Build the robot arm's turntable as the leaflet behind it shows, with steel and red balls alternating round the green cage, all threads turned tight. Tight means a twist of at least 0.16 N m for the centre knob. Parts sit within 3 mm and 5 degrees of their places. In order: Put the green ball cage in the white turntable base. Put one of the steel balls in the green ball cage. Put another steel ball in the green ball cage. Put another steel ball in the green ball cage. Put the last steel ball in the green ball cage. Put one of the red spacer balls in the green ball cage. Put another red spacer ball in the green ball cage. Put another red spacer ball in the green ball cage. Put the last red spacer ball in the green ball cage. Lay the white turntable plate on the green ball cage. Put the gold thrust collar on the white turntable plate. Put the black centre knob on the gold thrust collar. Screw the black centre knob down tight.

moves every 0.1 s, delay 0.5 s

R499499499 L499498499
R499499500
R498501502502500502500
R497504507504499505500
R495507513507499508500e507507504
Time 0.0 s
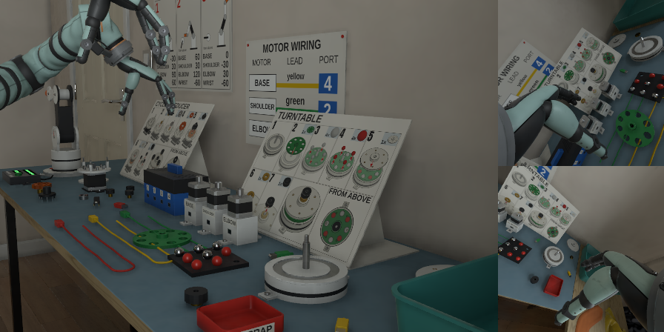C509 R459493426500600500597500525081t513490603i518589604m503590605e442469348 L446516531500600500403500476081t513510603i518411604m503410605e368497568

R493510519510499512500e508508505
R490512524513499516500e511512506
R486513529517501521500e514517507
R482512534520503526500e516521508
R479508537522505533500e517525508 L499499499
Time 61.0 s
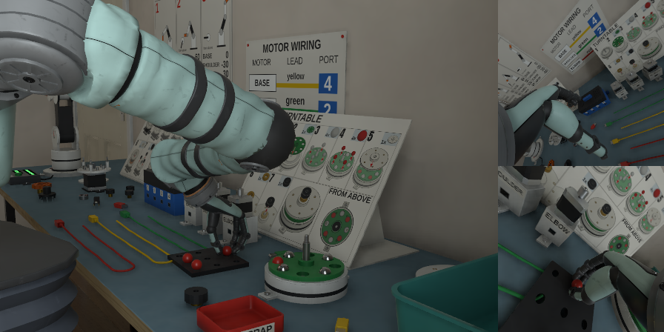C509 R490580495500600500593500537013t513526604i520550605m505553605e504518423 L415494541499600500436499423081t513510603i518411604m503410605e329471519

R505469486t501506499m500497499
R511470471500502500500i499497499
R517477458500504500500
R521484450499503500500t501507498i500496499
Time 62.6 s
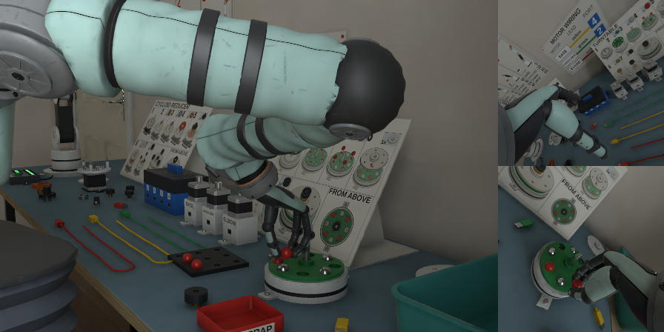C509 R519567449500600500593500536012t513526604i520549605m505552605e526501374 L415494540499600500436499423081t513510603i518411604m503410605e329471519

hold
Rt500503499m500499499
Rt500501500i500499500m500499500
R500497499t500499500i501500500m500501500
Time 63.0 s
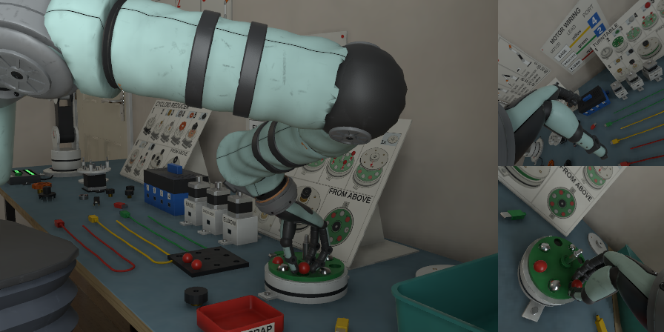C509 R522572449500600500593500536013t513525605i520549605m505552605e525503374 L416494541499600500436499423081t513510603i518411604m503410605e329471519

R500496499t500499500i500501500m500502500
R498493499t500498500i500502500m500502500
R494486500t500498500i500503500m500503500
R489480500500498500500t500495500i500507500m500506500
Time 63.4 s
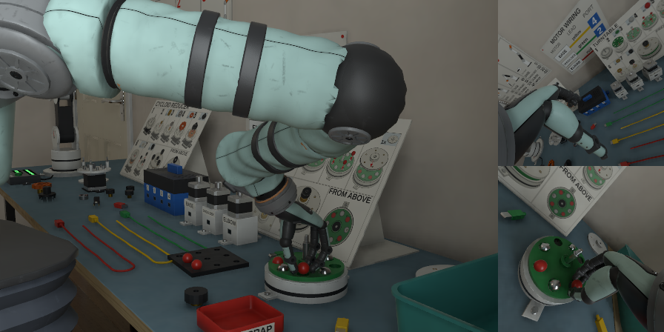C509 R522571449500600500593500536013t513525605i520549605m505552604e525503374 L415494540499600500436499423081t513510603i518411604m503410605e329471519

R477485501500492500500t500494500i500510500m500507501
R465494504500487500500t500496500
R460500511500484500500
R459503519500484500500
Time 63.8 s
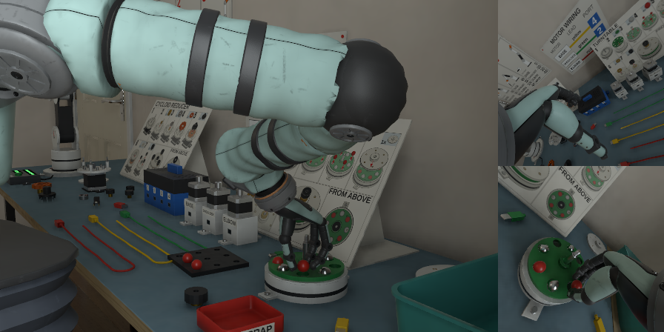C509 R521568449500600500593500536018t513522605i520551605m505554605e526501374 L415494540499600500436499423081t513510603i518411604m503410605e329471519

R460504527500484501500e495513534
R462503532500483501500
R464501533500483500500
R465499531500483500500
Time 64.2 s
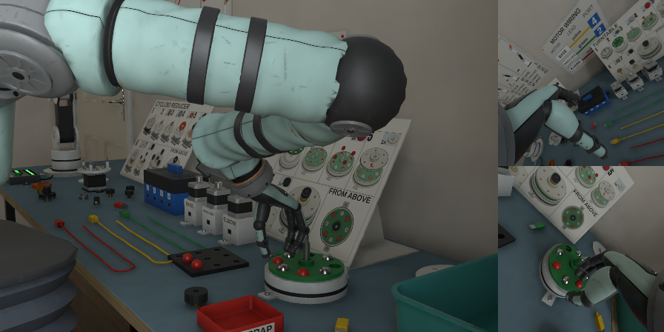C509 R508565452501600500585499552030t513518605i520561605m505561605e526503378 L415494540499600500436499423081t513510603i518411604m503410605e329471519

R468498526501483501500
R474499520501484501500
R481503514501489500500
R488506509501495500500
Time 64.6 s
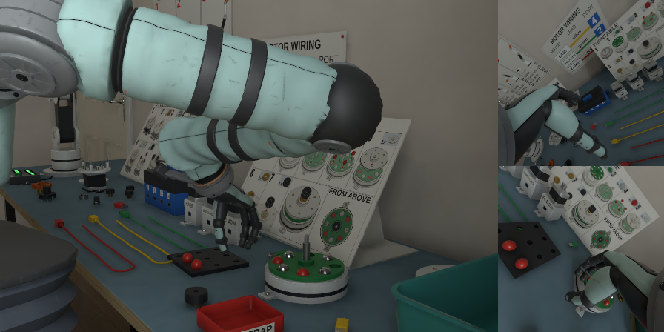C509 R491567465501600499570500572031t513517605i520561605m505561606e523509393 L415494541499600500436499423081t513510603i518411604m503410605e329471519

R494505503
R498501500
hold
hold
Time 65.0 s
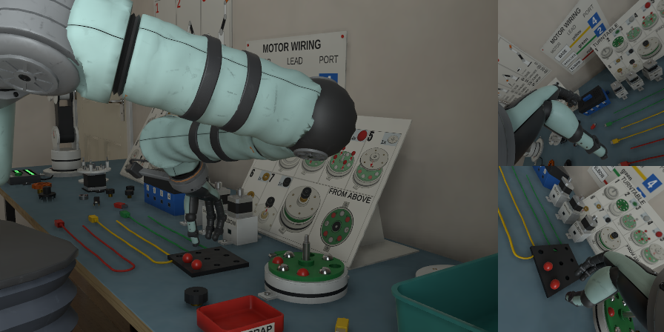C509 R479568475501600500552500585031t513517605i520561605m505561606e519512402 L415494541499600500436499423081t513510603i518411604m503410605e329471519

R500509499t500504500i500497500m500497500e499503501
R500520499t500507500i500495500m500495500
R500522499i500495500m500494500
R500518498t500506500i500495500m500494500
R500509498t500505500i500495500m500494500
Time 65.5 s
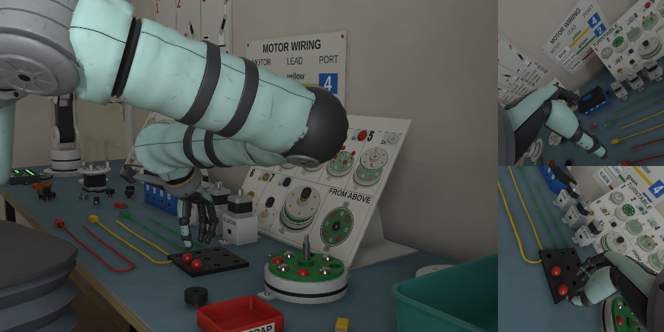C509 R477569476500600500551500586031t513517605i520561605m505561606e518513404 L415494541499600500436499423081t513510603i518411604m503410605e329471519

R500502499t500501500i500495500m500494500
Rt500499500i500494500m500494500
Rt500502499i500499499m500499499
Rt501509498i499498499m500499499
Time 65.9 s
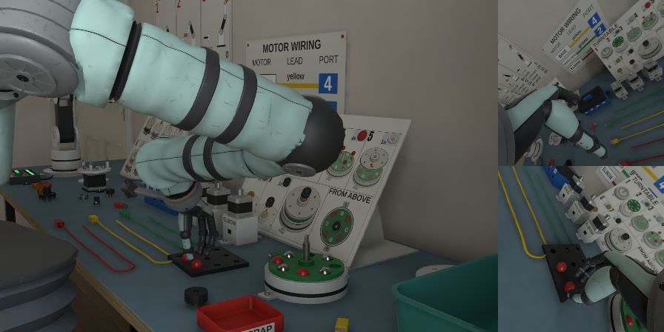C509 R478578477500600500551500586020t513523605i520557605m505556606e516518403 L415494541499600500436499423081t513510603i518411604m503410605e329471519

Rt502515496i499497499m500497498
Rt502517495i499494498m500494497
Rt501514495
Ri499492498m500493497
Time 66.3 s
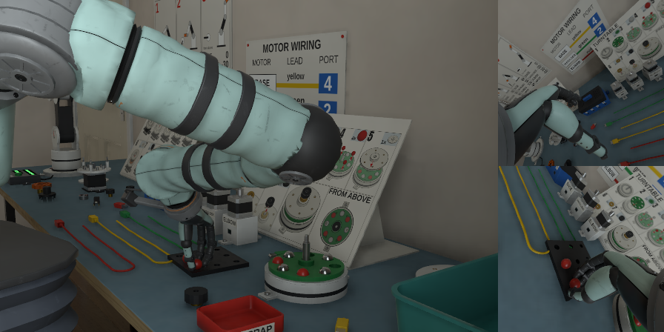C509 R478579476500600500551500586015t512524605i520552606m505551606e516518403 L415494540499600500436499423081t513510603i518411604m503410605e329471519

Rt501513496
R501496499t501512497i498493498m500494498
R505484499t501511497i498494498m500495498
R513471501t501510497i499495498
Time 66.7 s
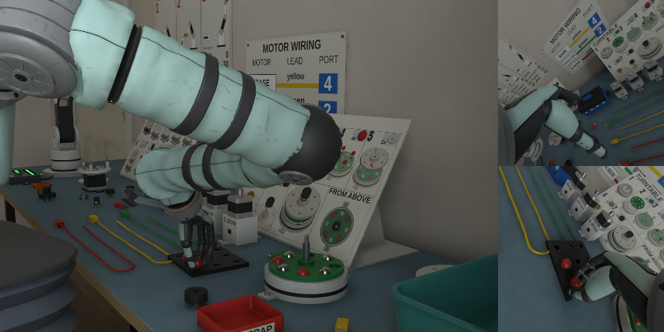C509 R478579476500600500551500586012t513527604i520553605m505551605e516518403 L415494540499600500436499423081t513510603i518411604m503410605e329471519

R528469503t501509497m500496498
R541471506e514469486
R549476505t501508498i499496499
R553481502
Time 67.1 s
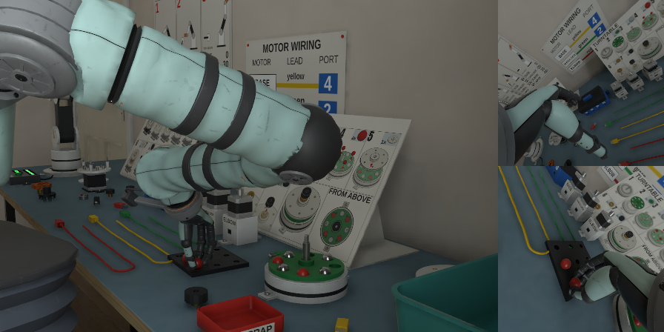C509 R478578477500600500551500586012t513527604i520552606m506551605e517517403 L415494541499600500436499423081t513510603i518411604m503410605e329471519

R554486498m499497499
R554489493
R553492487
R551494482
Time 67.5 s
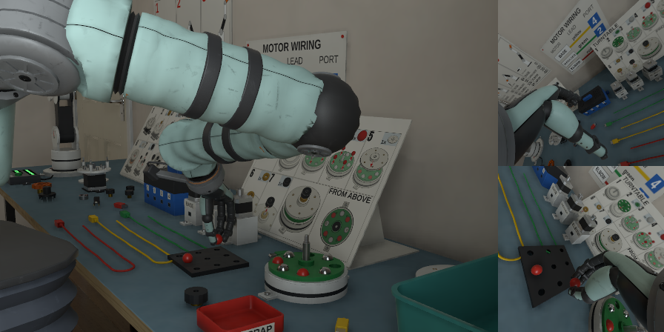C509 R492566479500600500551500586012t513526604i521552605m506551605e522505397 L415494541500600500436499423081t513510603i518411604m503410605e329471519

R546498473500503500500t500507498
R538503466500507500500
R523513463500509499500e500497473
R510522465500509499500
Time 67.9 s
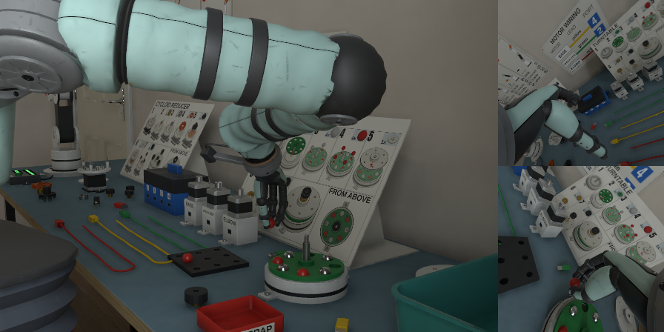C509 R516561478500600500551500586012t513527604i520553606m505551605e526498386 L415494541499600500436499423081t513510603i518411604m503410605e329471519

R502524478500506500500
R500520491
R499511498
hold
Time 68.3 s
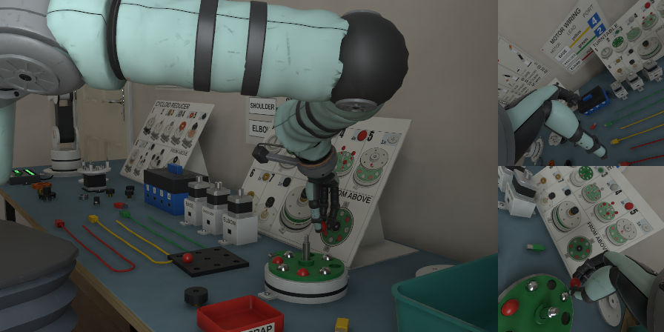C509 R534561465500600500557500582012t513527604i520553606m505551605e527495373 L415494540499600500436499423081t513510603i518411604m503410605e329471519

hold
hold
hold
hold
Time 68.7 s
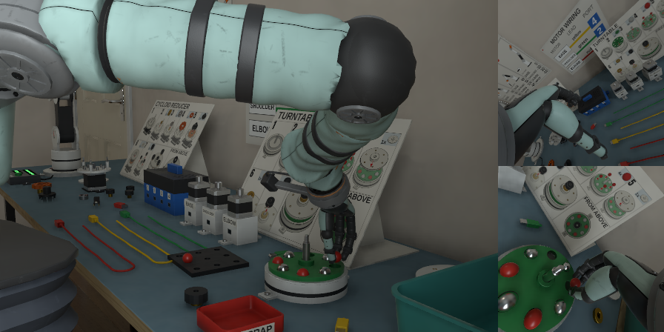C509 R536571457500600500562500578012t513527604i520552606m505551605e526499370 L415494540499600500436499423081t513510603i518411604m503410605e329471519

hold
R499498500
R499498500
hold
hold
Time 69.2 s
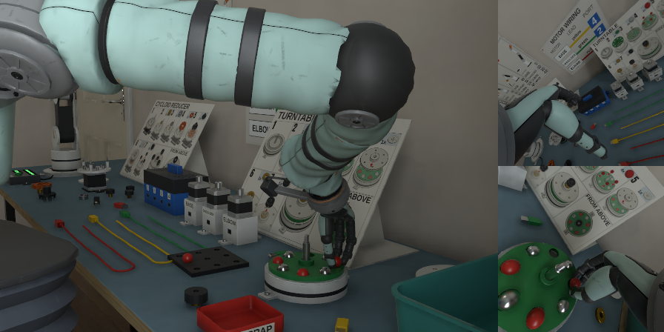C509 R536572458500600500562500578012t513527604i520552605m505551605e526499370 L415494540499600500436499423081t513510603i518411604m503410605e329471519

Rt500504499i500498499m500498499
R500497499t501500500i500499500m500499500
R500496499t500499500i500501500m500501500
R499493500t500498500i500502500m500502500
R497485505t500498500i500503500m500503500
R494477512t500497500i500503500m500503500
R488478526500499500500t500493500i500507500m500509500
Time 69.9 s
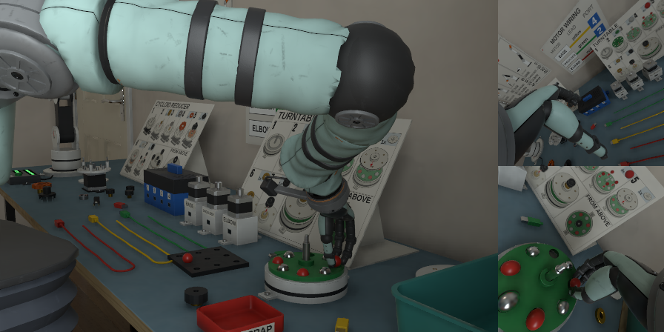C509 R536571458500600500562500578013t513526604i520553605m505551605e526499370 L415494540499600500436499423081t513510603i518411604m503410605e329471519

R481483538500498500500
R472491540500497500500
R463498536500496500500e496508539
R457502528500495500500
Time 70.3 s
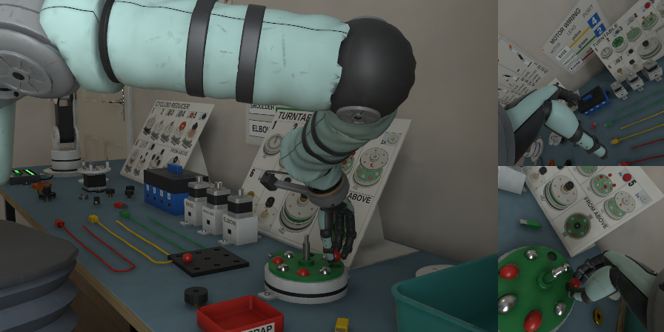C509 R535567459500600500563500578018t513524605i521555606m505553605e526496372 L416494540499600500436499423081t513510603i518411604m503410605e329471519

R452505521501494500500
R450506516501494500500
R449506512500493500500i499500500
R448505508500493500500
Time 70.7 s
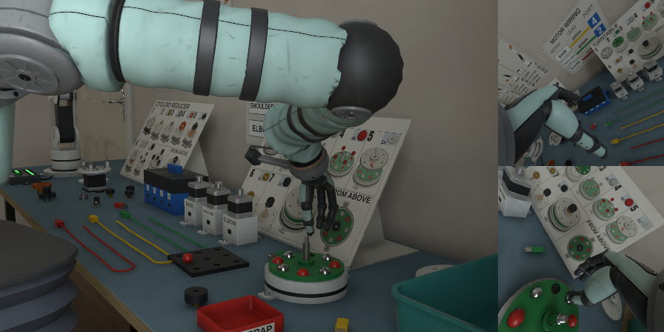C509 R525562475500600500560500580031t513518605i521561606m505561605e526499387 L416494541499600500436499423081t513510603i518411604m503410605e329471519

R447504504500493500500
R448502500500493500500e489509521
R452502497500493500500e489507520
R462505496500495501500
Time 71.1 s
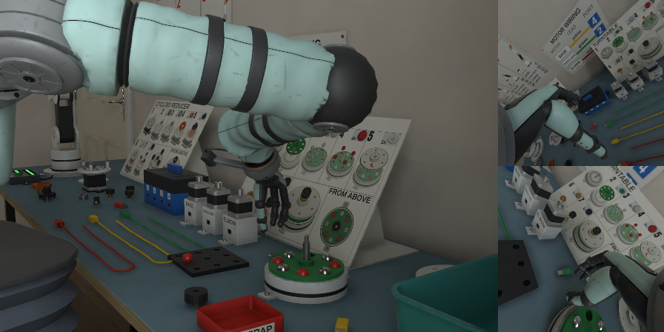C509 R504564485500600500552500585032t513517605i521561606m505562605e522504399 L415494540499600500436499423081t513510603i518411604m503410605e329471519

R475508496
R488505497500499500500
hold
hold
